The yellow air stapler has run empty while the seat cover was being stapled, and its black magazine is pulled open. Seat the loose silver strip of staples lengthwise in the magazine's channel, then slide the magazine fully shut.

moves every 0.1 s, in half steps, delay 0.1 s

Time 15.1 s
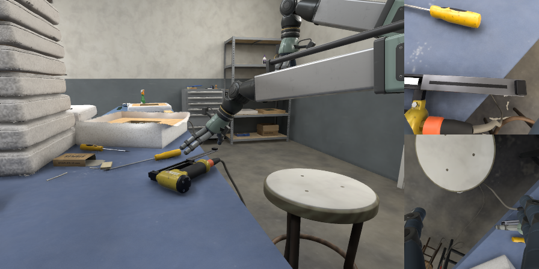C512 R575501467500600500434500425126t500425646i512574647m488574647e591448450 L500559462450582529561509579126t500602626i512398629m488398629e543505423

L441510422490498488500
L434504415490498486500
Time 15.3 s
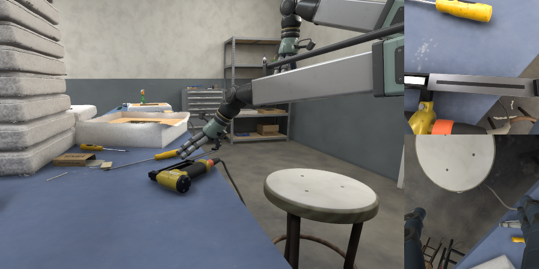C512 R575501468500600500434500425126t500425646i512574647m488574647e591448450 L496562458451583527561511578126t500603625i512398629m488398629e540507421

L436500418490498486500
L439500424490498486500
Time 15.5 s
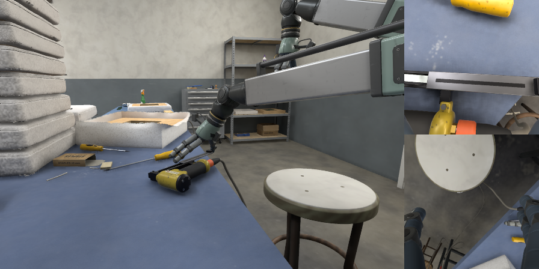C512 R575501468500600500434500425126t500425646i512574647m488574647e591448450 L491562451454585524561511579126t500603625i512398629m488398629e534506416

L447498433492498489500
L454500443494498489500t500499501
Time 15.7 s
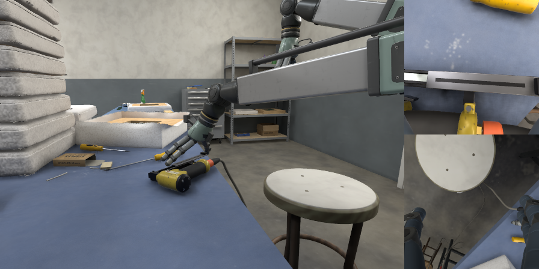C512 R575501467500600500434500425126t500425646i512574647m488574647e591448450 L486562445457588521561511578126t500603625i512398629m488398629e528505412

L462500454497500491500
L467504461501500492500
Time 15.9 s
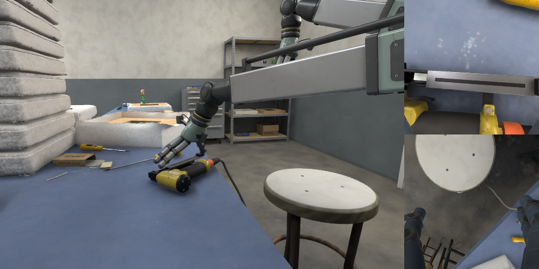C512 R575501467500600500434500425126t500425646i512574647m488574647e591448450 L483562440460589520561510579126t500603625i512398629m488398629e523505409

L476506468505500491500t500498501
L483508477510498489500
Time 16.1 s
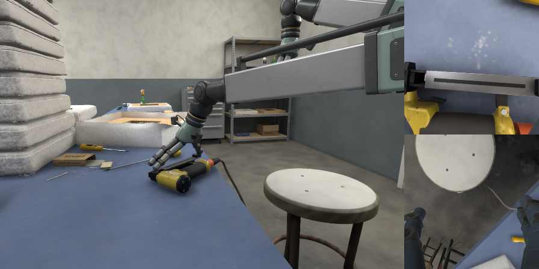C512 R575501467500600500434500425126t500425646i512574647m488574647e591448450 L480563436462590519561509578126t500603625i512398629m488398629e520504406

L490508486512498490500
L493508491511498492500
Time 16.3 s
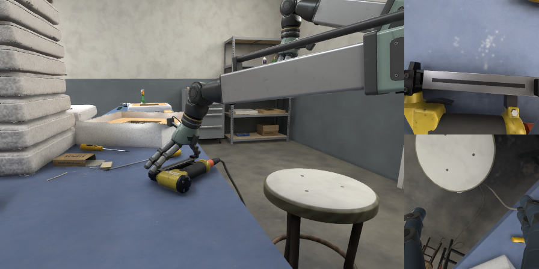C512 R575501467500600500434500425126t500425646i512574647m488574647e591448450 L478564434464591521561506579126t500602626i512398629m488398629e517505403

L497506495509500493500
hold
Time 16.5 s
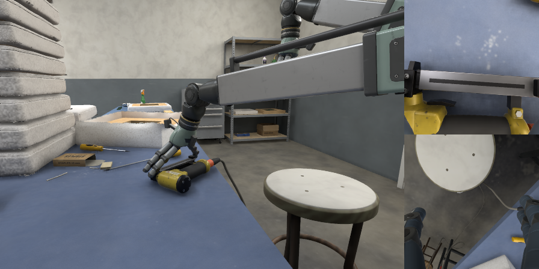C512 R575501467500600500434500425126t500425646i512574647m488574647e591448450 L478564434467591524561501579126t500601626i512398629m488398629e515505401

hold
Lt500501500
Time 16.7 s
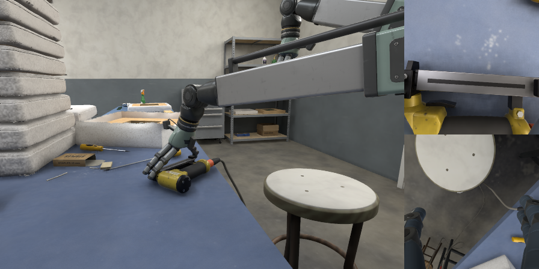C512 R575501467500600500434500425126t500425646i512574647m488574647e591448450 L478565433468591526561499579126t500601626i512398629m488398629e514506400

L500498498502500500500
hold
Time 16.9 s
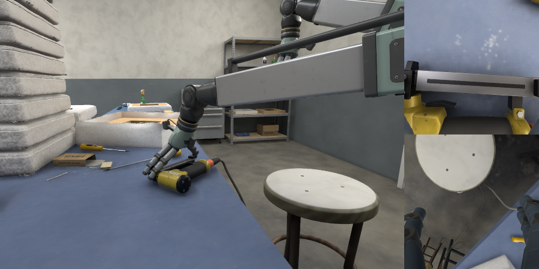C512 R575501467500600500434500425126t500425646i512574647m488574647e591448450 L477565433468591526561498579126t500602626i512398629m488398629e514506400

hold
Li500507504m500507504
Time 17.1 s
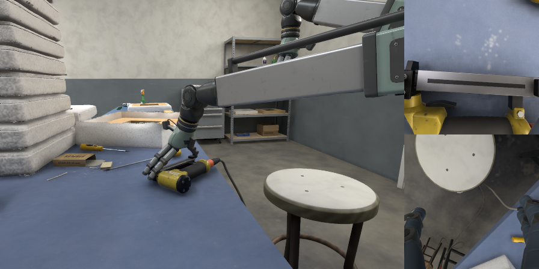C512 R575501467500600500434500425126t500425646i512574647m488574647e591448450 L477565433468591527561498579126t500603625i512398629m488398629e514506399

Lt500498501i500501501m500501501
Lt500495504i500502502m500502502
Lt500490507i500504503m500503503
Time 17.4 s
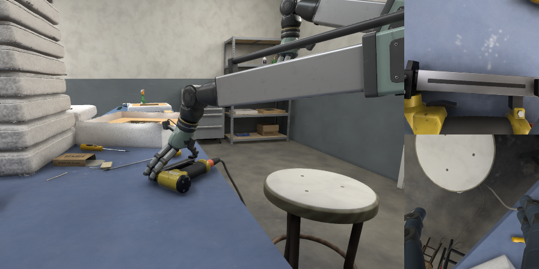C512 R575501467500600500434500425126t500425646i512574647m488574647e591448450 L477565433468591527561498579126t500602626i512401631m488400630e514506399

Lt500489508i500508505m500509506
Li500506504m500509506
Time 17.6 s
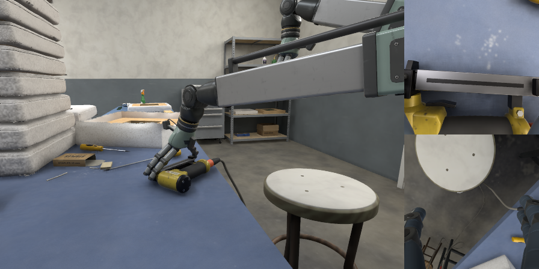C512 R575501467500600500434500425126t500425646i512574647m488574647e591448450 L478565433468591527561498579126t500598628i512403633m488401631e514506399

L500498500t500490507i500507505m500510507
L500496500t500489507i500506504m500510506
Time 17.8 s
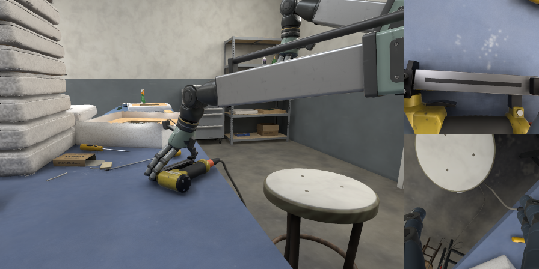C512 R575501467500600500434500425126t500425646i512574647m488574647e591448450 L478565433468591527561498579126t500596630i512406635m488402632e514506399

hold
hold
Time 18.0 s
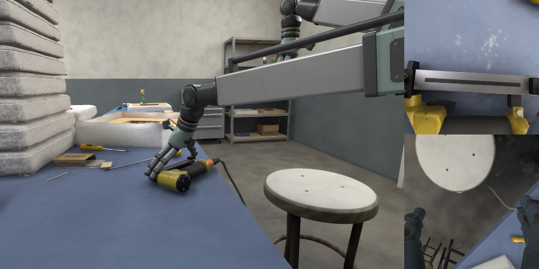C512 R575501467500600500434500425126t500425646i512574647m488574647e591448450 L478565433468591527561498579126t500595631i512407635m488403632e514506399

Li500506503m500510506
hold
hold
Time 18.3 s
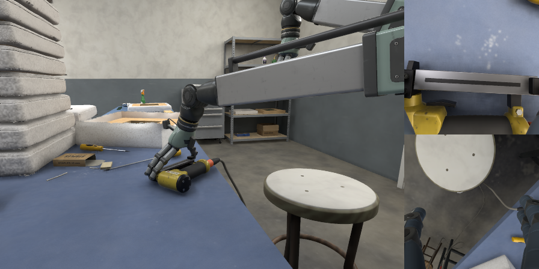C512 R575501467500600500434500425126t500425646i512574647m488574647e591448450 L478565433468591527561498579126t500595631i512407635m488404632e514505399

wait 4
L500500500t500495503i500503502m500504503
Lt500499500i500500501m500500501
Lt500502498i500497498m500497498
Lt500503498i500495498m500496498
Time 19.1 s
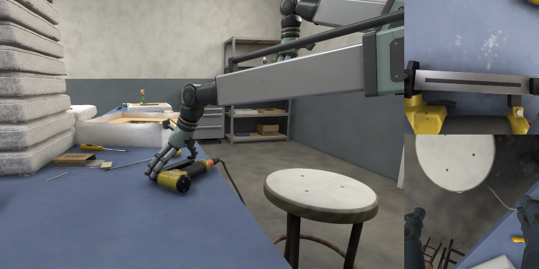C512 R575501467500600500434500425126t500425646i512574647m488574647e591448450 L478565433468591527561498579126t500596630i512407635m488402632e514505399

Lm500497498
L500498500i500498499
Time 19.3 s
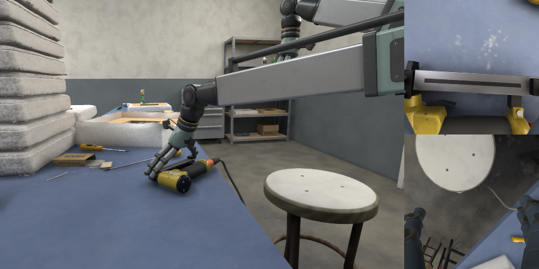C512 R575501467500600500434500425126t500425646i512574647m488574647e591448450 L478565433468591527561498579126t500598629i512404633m488400630e515506399

Li500498498m500499499
Lt500502498i500497497
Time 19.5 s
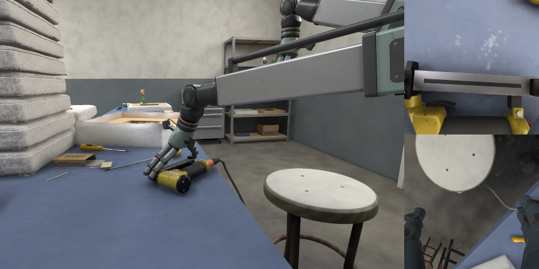C512 R575501467500600500434500425126t500425646i512574647m488574647e591448450 L478565433468591527561498579126t500599628i512402633m488398629e514506399

L502490498
L505474497t500502498i500498498
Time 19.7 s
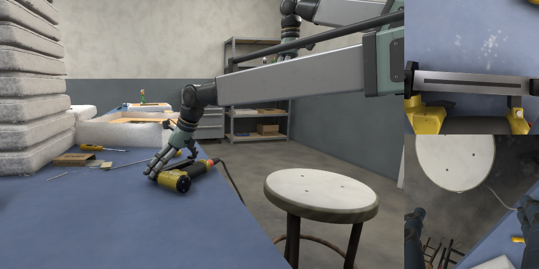C512 R575501467500600500434500425126t500425646i512574647m488574647e591448450 L478565434468591527561498579126t500600627i512400631m488398629e514506399

L507454493t500502499
L512434490i500499499
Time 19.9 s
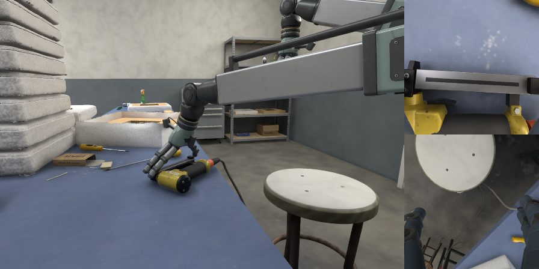C512 R575501467500600500434500425126t500425646i512574647m488574647e591448450 L478563433468591527561498579126t500601626i512399630m488398629e515505399

L514418488
L516408486
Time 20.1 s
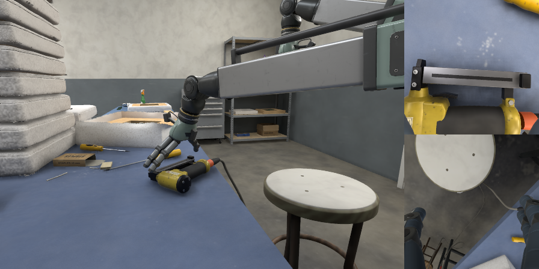C512 R575501467500600500434500425126t500425646i512574647m488574647e591448450 L479558432468591527561498579126t500602626i512398629m488398628e516501399

L516408486
L514416488
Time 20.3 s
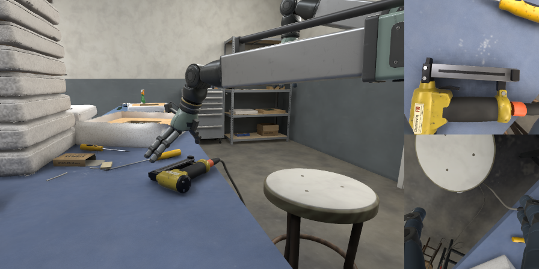C512 R575501467500600500434500425126t500425646i512574647m488574647e591448450 L480550431468591527561498579126t500602626i512398629m488398628e517495397

L509436491
hold
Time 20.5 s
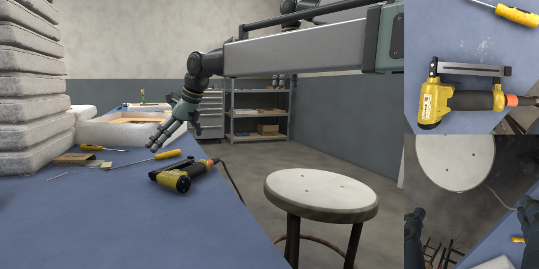C512 R575501467500600500434500425126t500425646i512574647m488574647e591448450 L481543430468591527561498579126t500602626i512398629m488398628e518489396

L502482498
hold
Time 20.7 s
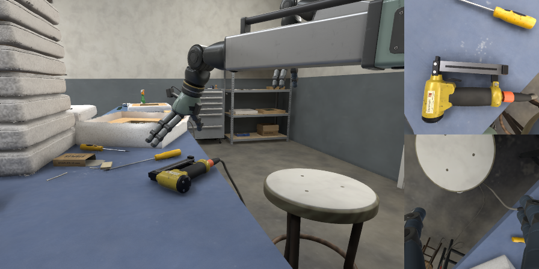C512 R575501467500600500434500425126t500425646i512574647m488574647e591448450 L482540430468591527561498579126t500602626i512398629m488398628e519485396

hold
hold
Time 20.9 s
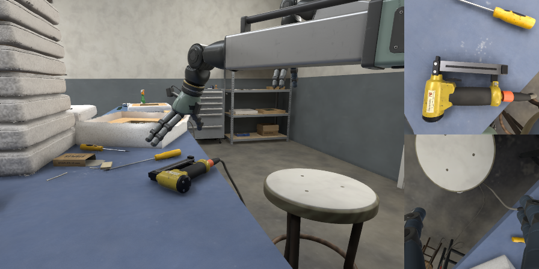C512 R575501467500600500434500425126t500425646i512574647m488574647e591448450 L482540430468591527561498579126t500602626i512398629m488398628e519485396

hold
hold
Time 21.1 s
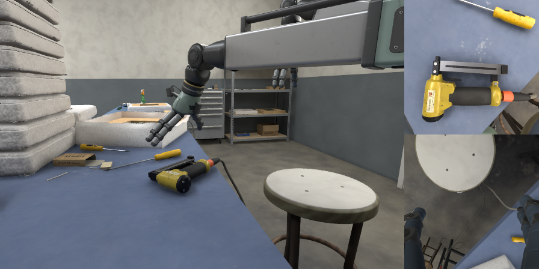C512 R575501467500600500434500425126t500425646i512574647m488574647e591448450 L482540430468591527561498579126t500602626i512398629m488398628e519485396

hold
hold
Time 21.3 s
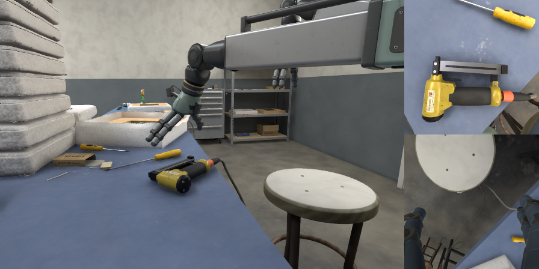C512 R575501467500600500434500425126t500425646i512574647m488574647e591448450 L482540430468591527561498579126t500602626i512398629m488398628e519485396

hold
hold
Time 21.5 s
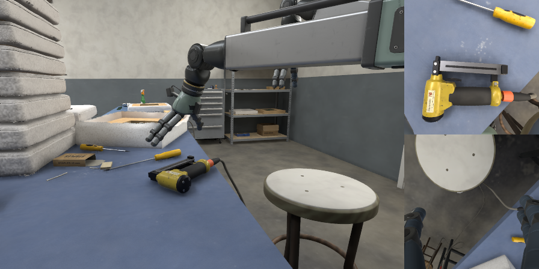C512 R575501467500600500434500425126t500425646i512574647m488574647e591448450 L482540430468591527561498579126t500602626i512398629m488398628e519485396

done
